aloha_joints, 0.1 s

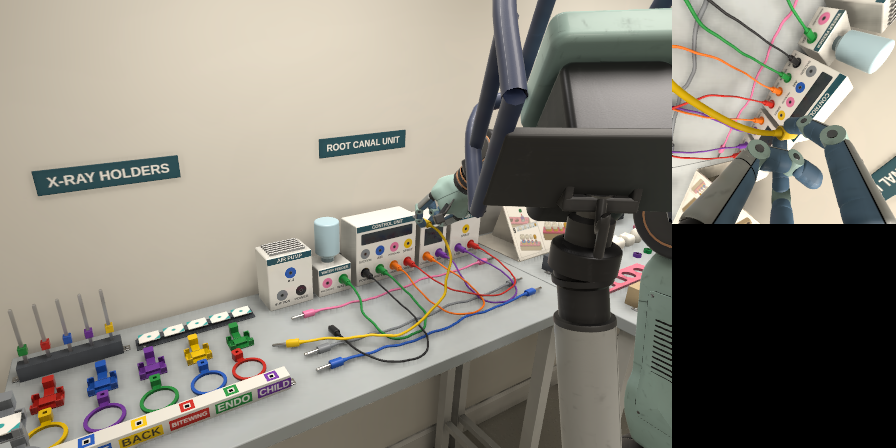R joints 9 -15 97 14 44 -17, 529 -34 199, 66 4 -75, 75 4 66, 20, tips 0 28 102, 13 1 145, -12 1 145. Torso joints 20. Base. Camera -197 583 553, 83 -44 -36, -47 -88 -2
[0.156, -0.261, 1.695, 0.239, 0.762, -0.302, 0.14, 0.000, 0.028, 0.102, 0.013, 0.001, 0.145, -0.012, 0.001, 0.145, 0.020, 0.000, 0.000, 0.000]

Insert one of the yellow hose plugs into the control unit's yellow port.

[0.203, -0.155, 1.666, 0.256, 0.744, -0.340, 0.03, 0.000, 0.028, 0.102, -0.007, -0.002, 0.134, 0.008, -0.002, 0.134, 0.020, 0.000, 0.000, 0.000]
